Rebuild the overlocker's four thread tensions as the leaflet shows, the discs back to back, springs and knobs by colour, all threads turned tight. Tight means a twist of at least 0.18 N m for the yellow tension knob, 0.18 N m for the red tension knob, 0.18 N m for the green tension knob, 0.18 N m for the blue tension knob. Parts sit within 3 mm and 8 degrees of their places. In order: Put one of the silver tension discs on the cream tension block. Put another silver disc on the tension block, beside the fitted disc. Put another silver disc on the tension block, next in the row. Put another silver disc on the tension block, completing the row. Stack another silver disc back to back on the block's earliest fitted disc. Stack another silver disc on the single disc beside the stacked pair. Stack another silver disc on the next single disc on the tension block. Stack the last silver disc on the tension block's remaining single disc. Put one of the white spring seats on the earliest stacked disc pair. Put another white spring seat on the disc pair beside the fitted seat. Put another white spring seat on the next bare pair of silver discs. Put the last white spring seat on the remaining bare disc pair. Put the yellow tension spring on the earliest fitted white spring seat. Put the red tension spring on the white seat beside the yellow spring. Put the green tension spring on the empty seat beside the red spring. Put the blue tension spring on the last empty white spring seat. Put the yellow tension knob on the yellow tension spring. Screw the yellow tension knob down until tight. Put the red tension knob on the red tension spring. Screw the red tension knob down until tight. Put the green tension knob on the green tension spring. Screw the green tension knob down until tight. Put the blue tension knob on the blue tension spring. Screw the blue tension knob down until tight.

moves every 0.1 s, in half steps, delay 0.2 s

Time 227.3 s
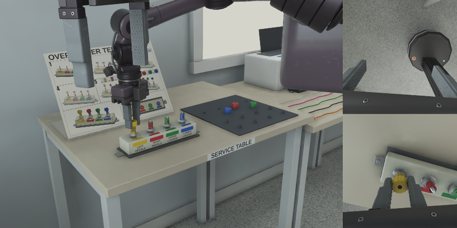C520 R467594488500600500557500582025e532501514 L480524358500600500544500590110e544449317

hold
hold
hold
R504500499500480500500
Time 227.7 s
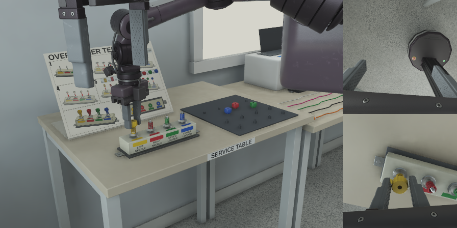C520 R467594488500600500557500582036e532501514 L480524358500600500544500590110e544449317

R504498499500436500500
R504498501500400500500
R504498501500388500500e493470490
R504498501500388500500
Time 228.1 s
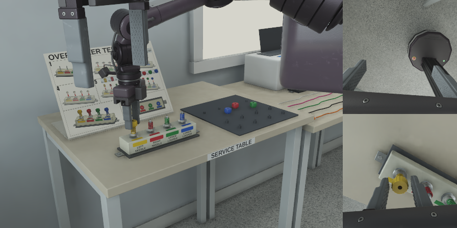C520 R467594488500600500528500596036e532500513 L480524358500600500544500590110e544449317

R502498501500386500500
R504500501500386500500
R502498501500386500500e492472479
R502498501500386500500
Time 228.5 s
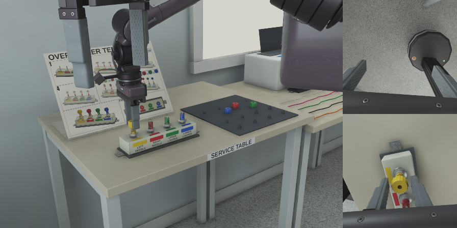C520 R467594488500600500444500583036e531493511 L480524358500600500544500590110e543448316

R504498499500386500500e497486489
R504498499500388500500e499498496
R502498501500388500500e497506497
R503498503500404500500
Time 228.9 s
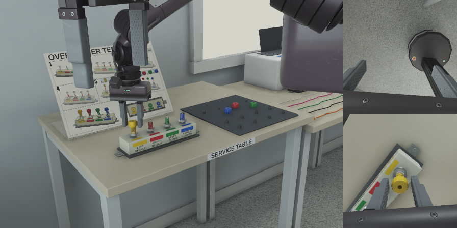C520 R467594488500600500401500511036e530488509 L480524358500600500544500590110e544449317

R502500501500448500500e500502500
hold
hold
hold
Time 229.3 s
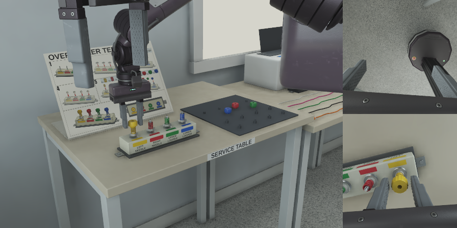C520 R467594488500600500410500456036e530488509 L480524358500600500544500590110e544449316

R504498501500500500464
hold
hold
hold
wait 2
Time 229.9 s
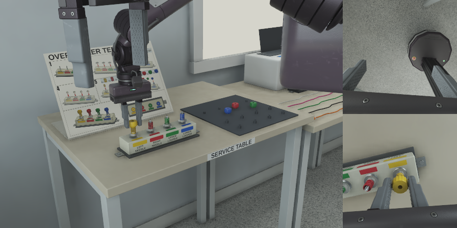C520 R467594488500600500410500456026e530488509 L480524358500600500544500590110e544449317

R502498501500518500500
R502498501500560500500
R502500501500592500500
R502500501500604500500
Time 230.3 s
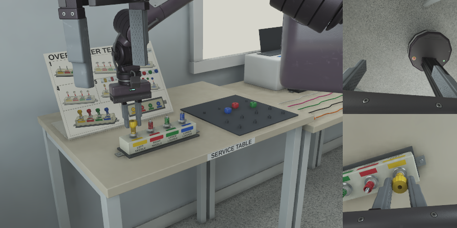C520 R467594488500600500405500468025e530489509 L480524358500600500544500590110e544449317

R502500501500606500500
R502500501500606500500e500526506
R502500501500604500500
R502500501500604500500e499514498
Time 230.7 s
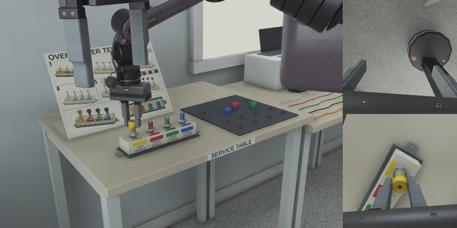C520 R467594488500600500410500545025e531495512 L480524358500600500544500590110e544449317

R502500501500606500500e497508497
R502500501500606500500e495502497
R502500501500590500500
R504500501500548500500
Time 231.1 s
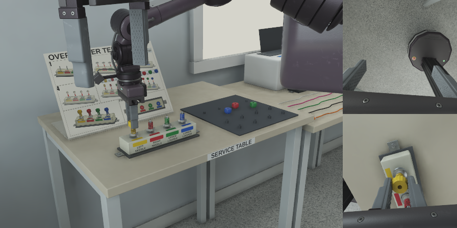C520 R467594488500600500470500595025e532498513 L480524358500600500544500590110e544449317

R504500501500514500500
hold
hold
R504500501500502500515
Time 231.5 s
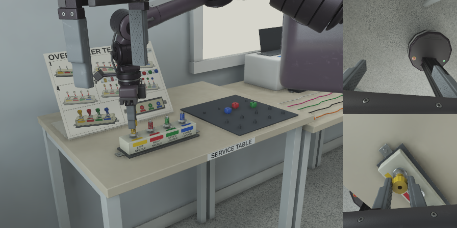C520 R467594488500600500500500600024e532499513 L480524358500600500544500590110e544449317

hold
hold
hold
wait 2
R502490501e495488497
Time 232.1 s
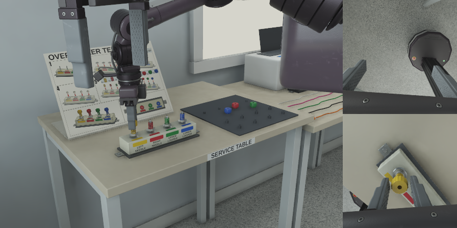C520 R467594488500600500501500600039e532499513 L480524358500600500544500590110e544449317

R504470501e499470496
R514460512e510462514
R540470536500496500500
R563484558500494500500
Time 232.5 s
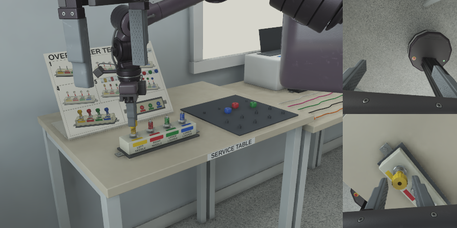C520 R467590488500600500501500600039e532496513 L480524358500600500544500590110e544449317

R576496571500494500500
R581504574500494500500
R581506574500492500500e570488558
R580504572500492500500
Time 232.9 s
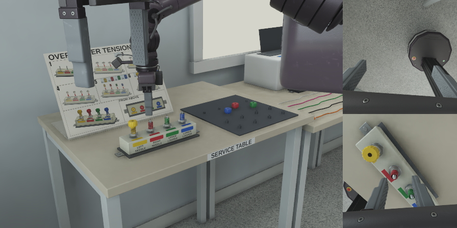C520 R481588501500600500497500600039e543491526 L480524358500600500544500590110e544449317

R580504572500494500500
R581506574500494500500
R581508574500494500500
R581512574499494498500
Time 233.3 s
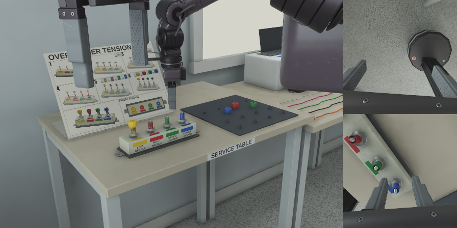C520 R498589517500600500491500600039e560490539 L480524358500600500544500590110e544449317

R578514573499494498500
R578514573500494500500
R578516573500494500500
R579518570500492500500
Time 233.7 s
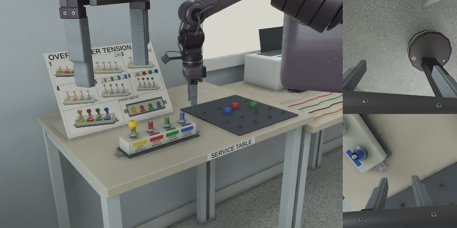C520 R515592534500600500487500599039e579492546 L480524358500600500544500590110e544449317

R579518570502492499500
R579518570502494499500
R578518573500494500500
R578518573500494500500
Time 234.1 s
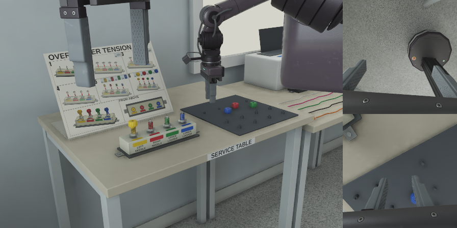C520 R533596550500600500481500598039e598495549 L480524358500600500544500590110e543449317

R578518571500494500500
R574520566502494499500
R562522554502494499500
R545520539502494499500
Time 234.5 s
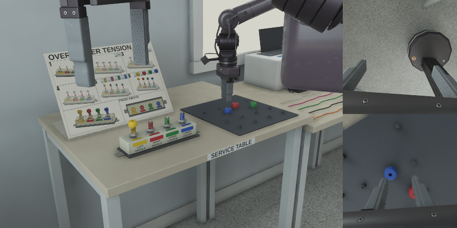C520 R550600566500600499477501597039e612498547 L480524358500600500544500590110e543449317

R526520524500494500500
R512516511
hold
R501500498502500499500
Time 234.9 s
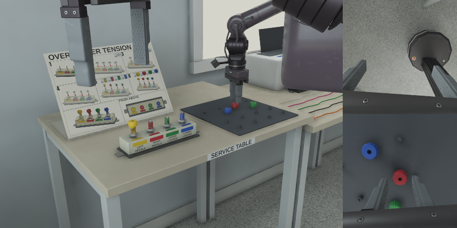C520 R558605574500600499472500596039e616500546 L480524358500600500544500590110e543449317

hold
hold
hold
hold
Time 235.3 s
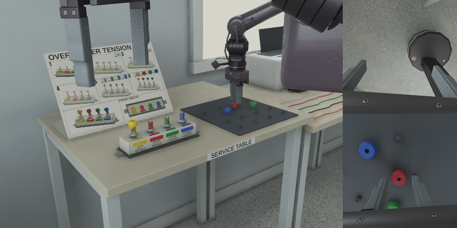C520 R559606575500600500472500596039e616500546 L480524358500600500544500590110e543449317

R499498496
R496498495
hold
hold
hold
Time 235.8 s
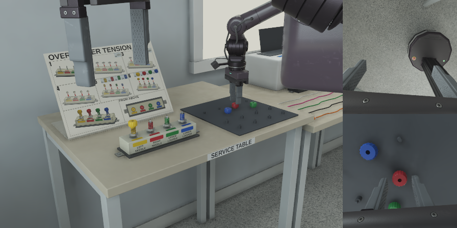C520 R558606574500600500472500596039e616500546 L480524358500600500544500590110e543449317

R501508498
R501518498
R501516498
R502510499
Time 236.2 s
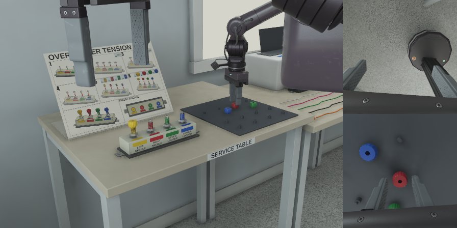C520 R558608574500600500472500596039e616500546 L480524358500600500544500590110e543449317

R502504499
hold
hold
hold
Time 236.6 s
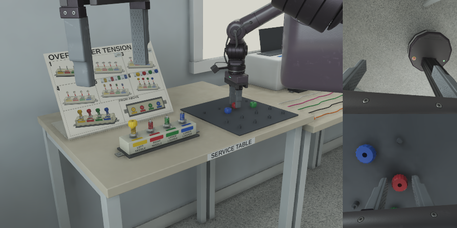C520 R558610574500600500472500596039e614500546 L480524358500600500544500590110e543449317

R501498498500500500461
hold
hold
hold
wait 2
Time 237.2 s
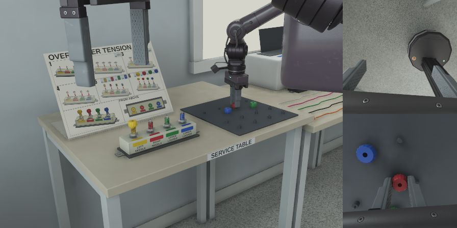C520 R558610574500600500472500596025e614500546 L480524358500600500544500590110e543449317

R502494499
R501480498
R498462494500492500500
R482452480500454500500
R463452461500412500500
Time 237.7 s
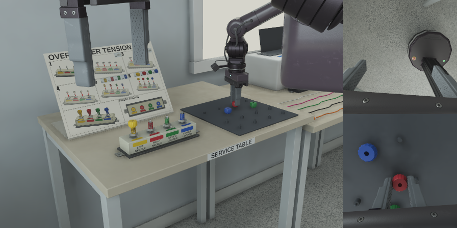C520 R558607574500600500471500596025e615500546 L480524358500600500544500590110e543449317

R446462445500392500500
R437474435500388500500
R432480433500390500500
R434480432500390500500
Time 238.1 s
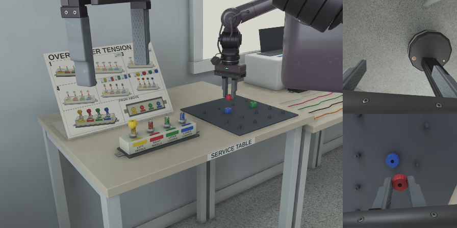C520 R549598565500600500418500557025e615499546 L480524358500600500544500590110e543449317

R434480432500390500500
R434480432500390500500
R434480432498390501500e430480502
R434480432498390501500e424476498
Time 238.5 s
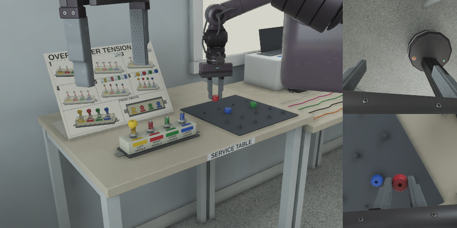C520 R533594550500600500403500477025e603497548 L480524358500600500544500590110e543449317

R434480432500390500500e423478494
R434480432500390500500e417478487
R434482432498390501500e420476482
R434486432499390502500
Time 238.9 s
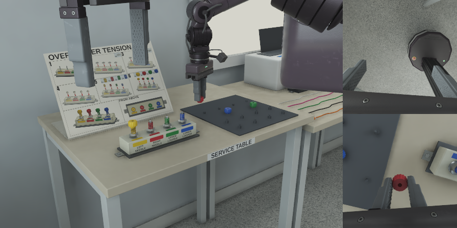C520 R518590535501600500454501411025e587492548 L480524358500600500544500590110e543449317

R434490434501392502500
R434492432500390500500
R434494432500390500500
R434494432500390500500e416478448
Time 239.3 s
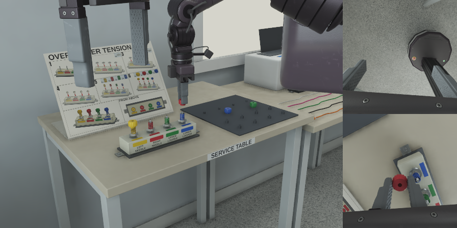C520 R503587520500600500535500406025e569488543 L480524358500600500544500590110e544449317

R434496432498390501500e417476439
R436496433498390501500
R445502443499390502500
R458508456501394502500
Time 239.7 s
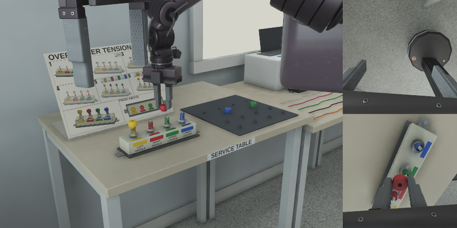C520 R488587505501600500594499465025e551483532 L480524358500600500544500590110e544449317

R475512474500414500500
R488512487498438501500
R497508497499466502500
hold
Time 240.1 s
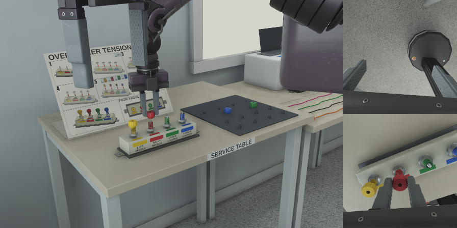C520 R479589496501600500594499535025e540481520 L480524358500600500544500590110e544449317

hold
hold
hold
hold
hold
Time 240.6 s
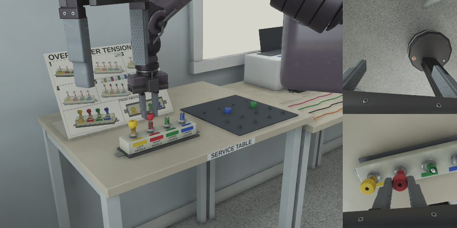C520 R479590496500600500590500544025e539480519 L480524358500600500544500590110e544449317

R505500503
hold
hold
R502498501
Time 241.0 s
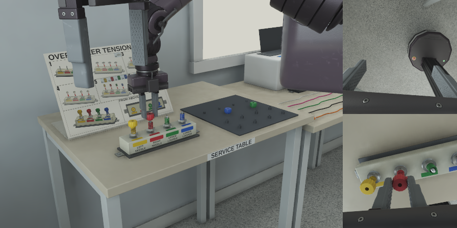C520 R479590496500600500590500544025e539480520 L480524358500600500544500590110e544449317

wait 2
R502500501
R502504501
R504508501
R504508501
hold
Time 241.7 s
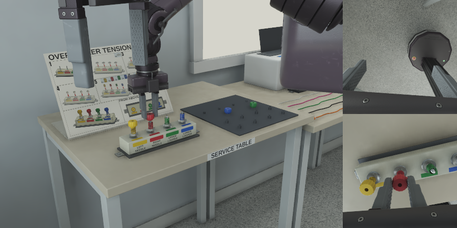C520 R479590496500600500590500544025e539481520 L480524358500600500544500590110e544449317

hold
R502502501499548498500
R502504501500598500500
R502504501500616500500
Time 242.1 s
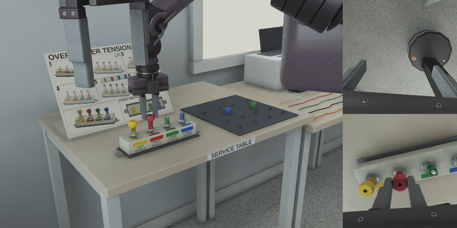C520 R479591496500600500590500544025e539481520 L480524358500600500544500590110e544449317

R502504501500616500500
R502504499500616500500
R500504500500618500500
R500504500500618500500
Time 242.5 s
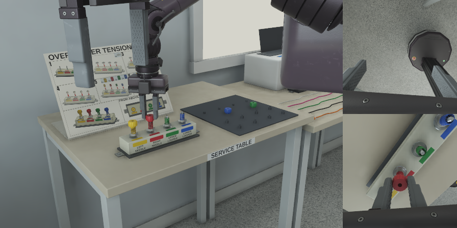C520 R479591496500600500594500466025e540488523 L480524358500600500544500590110e543449317

R501504502500618500500
R501504502501618502500e504522505
R501504502501618502500e500506500 Le497496503
R501504502500616500500e498504499
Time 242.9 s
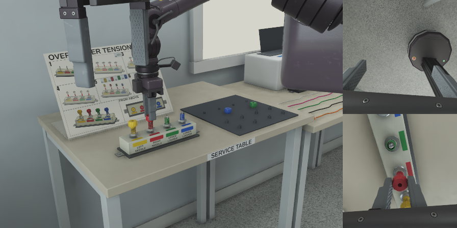C520 R479591496501600500533500406025e541494525 L480524358500600500544500590110e543449317

R501504502500616500500e498502499
R501504502501618502500e499500498
R501504502502618501500e498504499 Le496500501
R501504502502618499500e494504495
